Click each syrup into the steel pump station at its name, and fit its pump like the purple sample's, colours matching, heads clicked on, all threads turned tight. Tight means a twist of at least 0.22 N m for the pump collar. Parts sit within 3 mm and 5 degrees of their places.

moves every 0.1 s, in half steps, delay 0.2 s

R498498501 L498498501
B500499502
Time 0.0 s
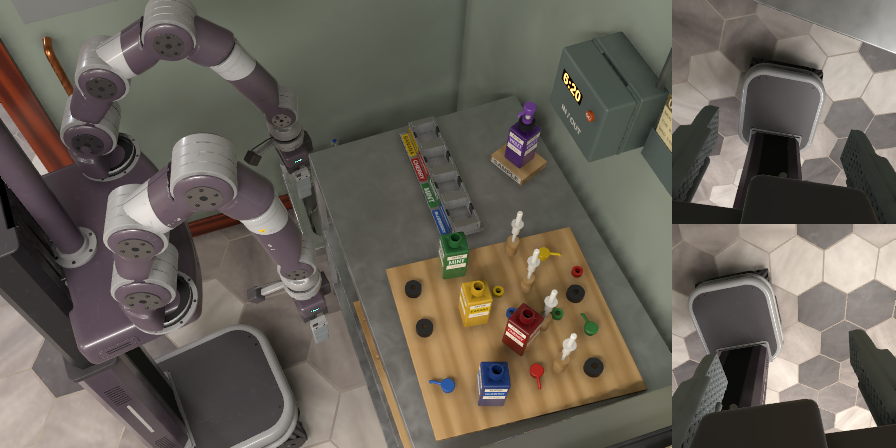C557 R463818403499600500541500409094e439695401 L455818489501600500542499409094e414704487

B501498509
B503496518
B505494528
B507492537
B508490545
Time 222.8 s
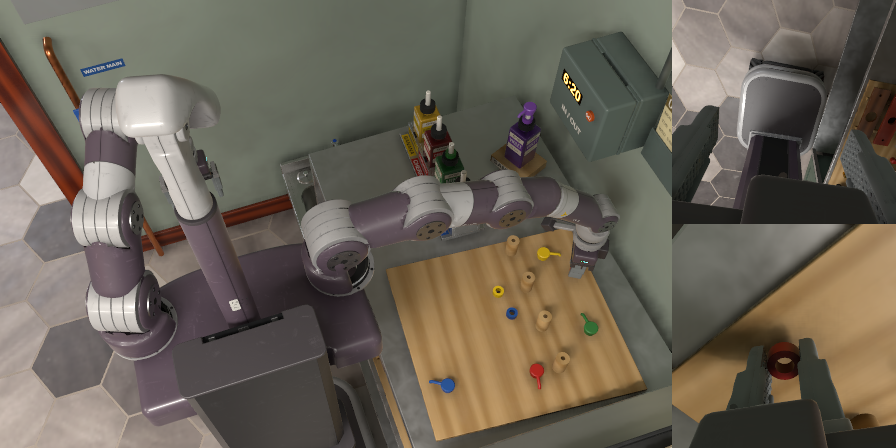C557 R607868453500600501473500404023e555766437 L398825484500600500596500530094e394711443

R397440510
R395440515
R398442520
R401440528
R405438535
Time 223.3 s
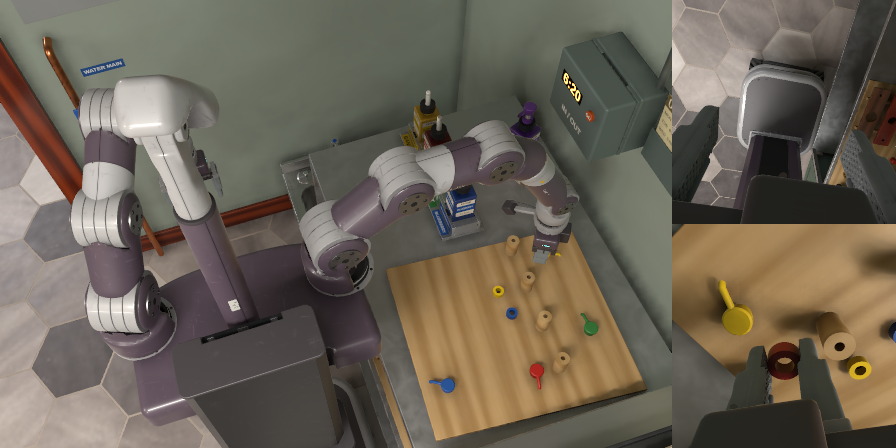C557 R582853456500600500473500404023e545737441 L398825484500600500596500530094e394711443

R407436543
R413438549
R418438558
R424436563
R429436572
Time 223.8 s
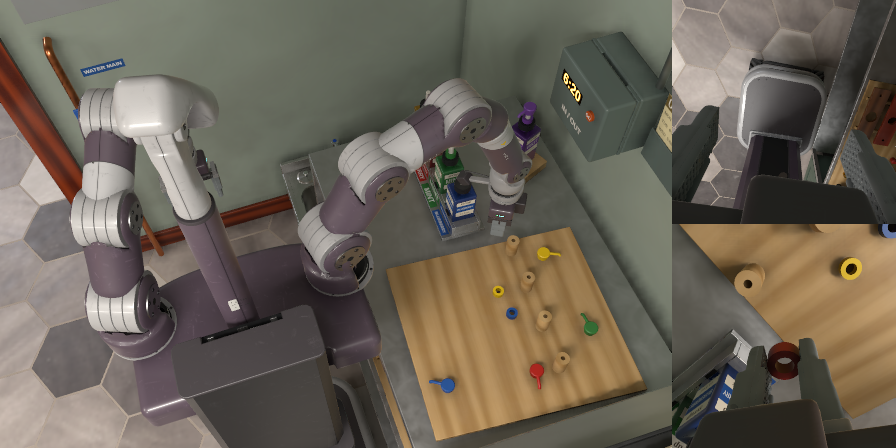C557 R559837467500600500473500404023e529719447 L398825484500600500596500530094e394711443

R434440578
R441446586
R447456591
R453464602
R459474603501498502500
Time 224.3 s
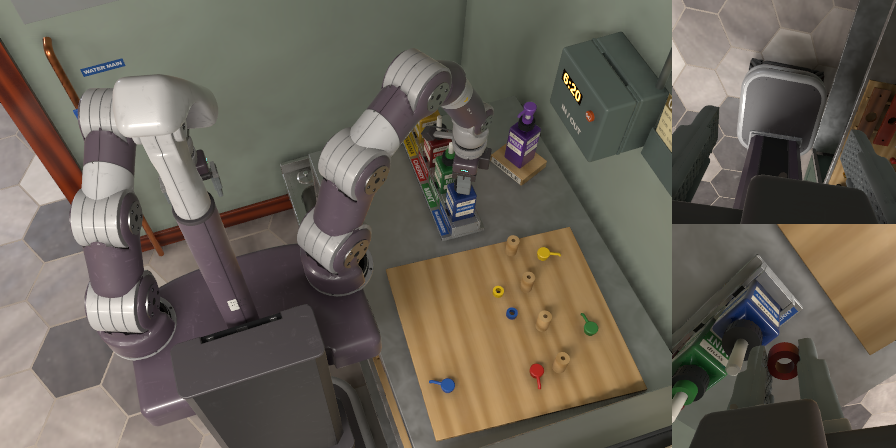C557 R543823488500600500473500404023e514711455 L398825484500600501596500530094e394711443

R466478604
R474482590
R483486566
R490492538
R497494515
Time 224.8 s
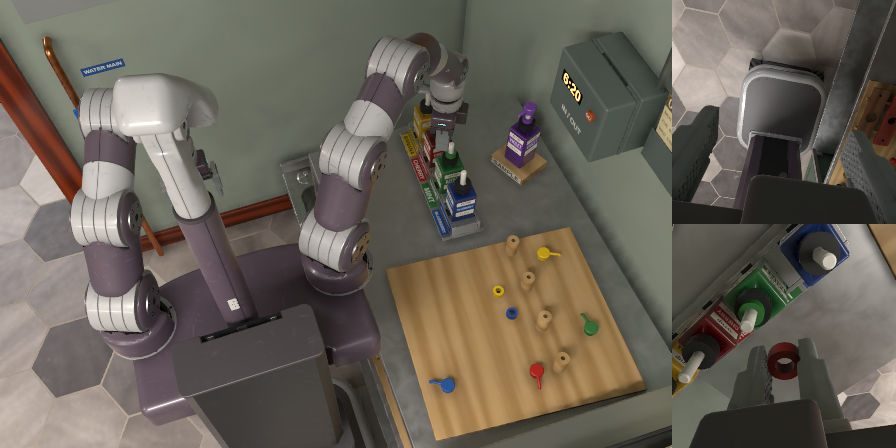C557 R535818511499600499474499403023e509715466 L398825484500600500596500530094e394711443

hold
hold
hold
B503501498
B512504492
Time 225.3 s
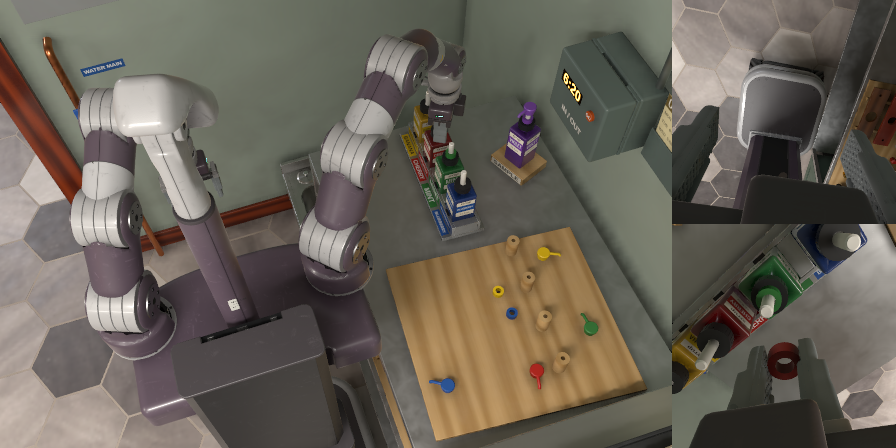C557 R535818513499600500474499403023e509715467 L398825484500600501596500530094e394711443

R497498499 B526507484
B540510475
B550513469
B556515465
B559515463
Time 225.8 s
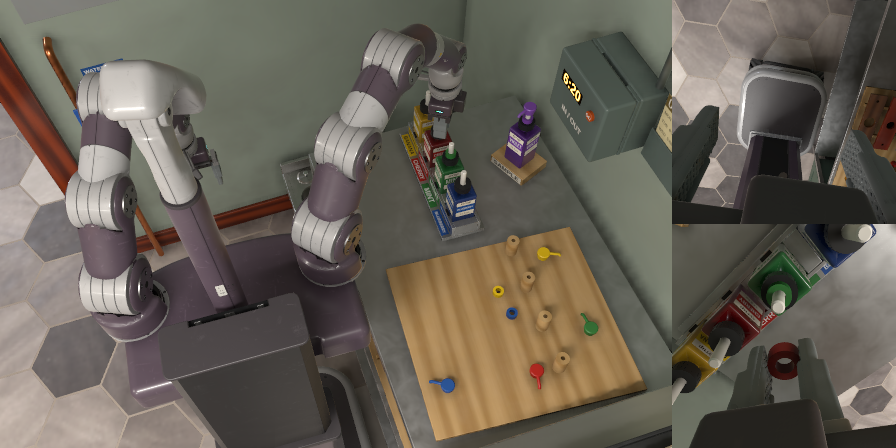C557 R535818519499600500468500405023e506715475 L396825499500600501597500523094e389711460

B559515463
B554514466
B545512472
B535509478
B521506486
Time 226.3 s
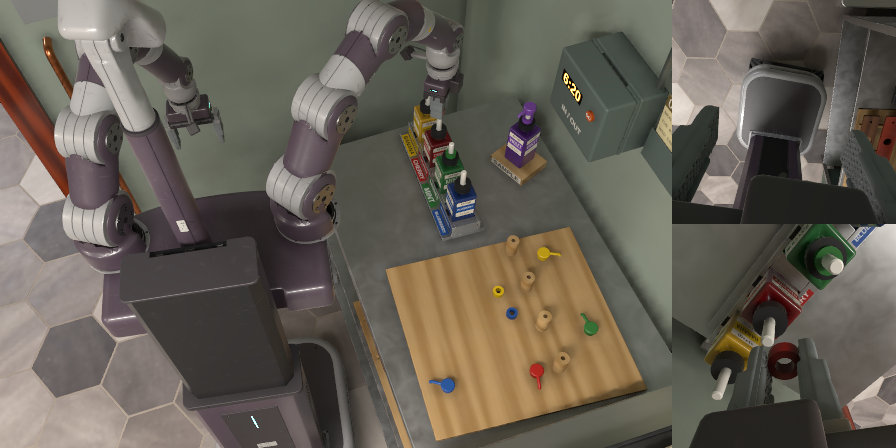C557 R536818533499600500456499410023e502715492 L395825530500600500599500511094e384710490

hold
hold
hold
hold
hold
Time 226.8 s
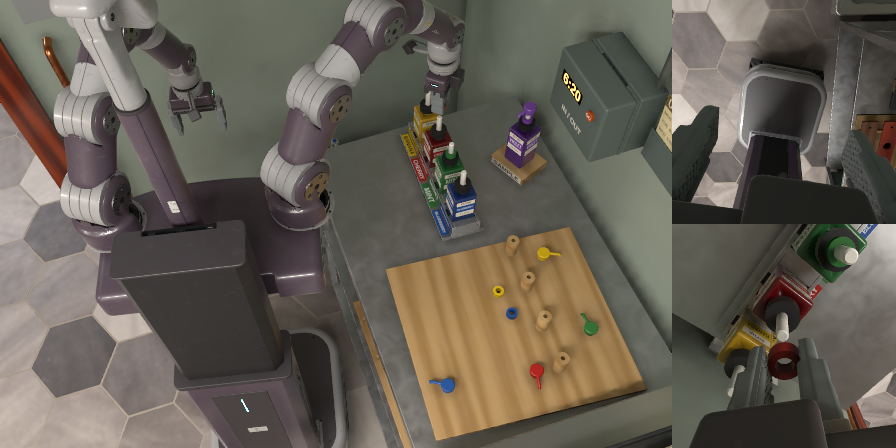C557 R537818534499600500454500411023e501715494 L396824534500600501600500509094e384710496

hold
hold
hold
hold
hold
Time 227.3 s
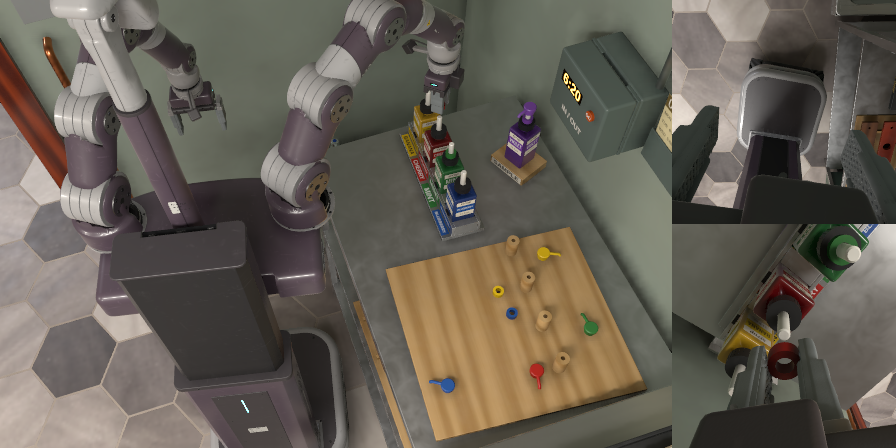C557 R536818535499600500454499411023e501715495 L396825535500600500600500509094e383710496

R497500499
hold
R497502499
R497502499
hold
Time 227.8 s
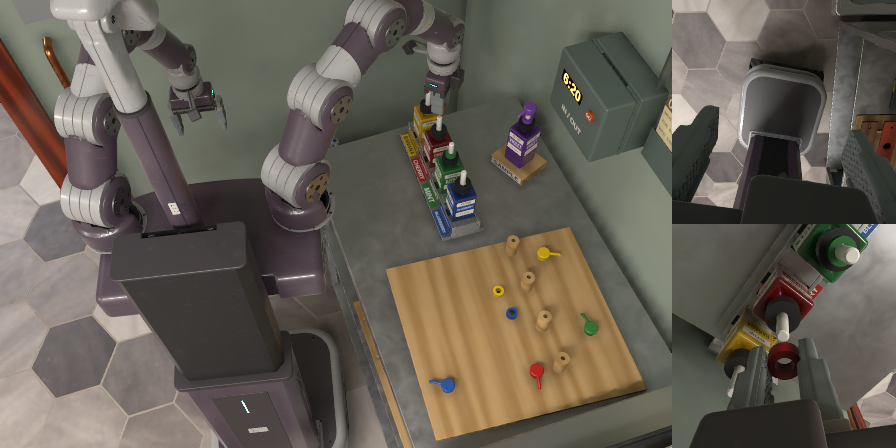C557 R536819535499600500454500411023e501716495 L396825535500600500600500509094e384711496

hold
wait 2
R499508498
R499520498
R499528498
R499530498
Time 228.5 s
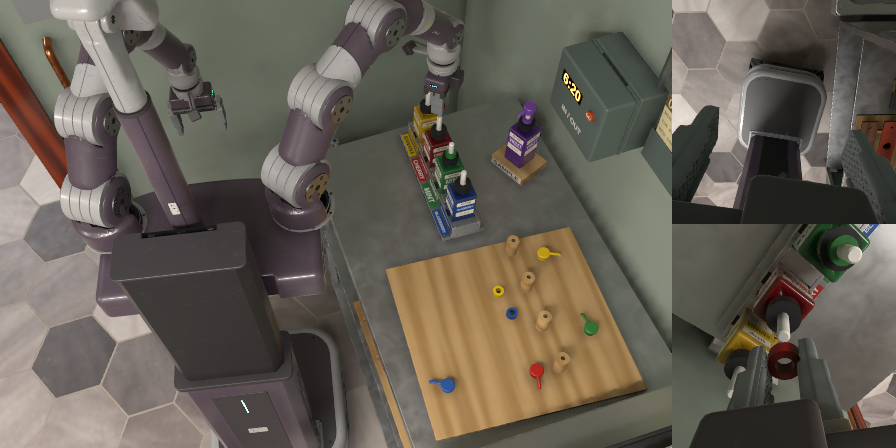C557 R536820535499600500454500411023e502717496 L396825535500600500600500509094e383711496

R499528498
R498524497
R499526498
R499532498
R499534498
